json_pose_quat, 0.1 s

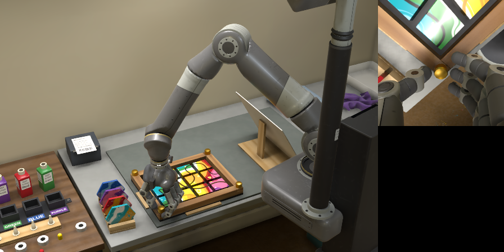R 474 307 67, 0 0 -100, -88 -48 0, 31, tips 0 -28 176, 30 25 178, 0 26 178, -30 25 178. Base. Camera -825 1214 1363, 67 -53 -52, -63 -78 -1
{"arm": {"position": [0.474, 0.307, 0.067], "rotation": [0.001, 0.860, -0.510, 0.001], "gripper": 0.031, "thumb": [0.000, -0.028, 0.176], "index": [0.030, 0.025, 0.178], "middle": [0.000, 0.026, 0.178], "ring": [-0.030, 0.025, 0.178]}, "base": [0.000, 0.000, 0.000]}

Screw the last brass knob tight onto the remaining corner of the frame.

{"arm": {"rotation": [0.001, 0.857, -0.516, 0.001], "gripper": 0.030, "thumb": [0.000, -0.027, 0.176], "index": [0.030, 0.025, 0.177], "middle": [0.000, 0.025, 0.178], "ring": [-0.030, 0.024, 0.178]}}
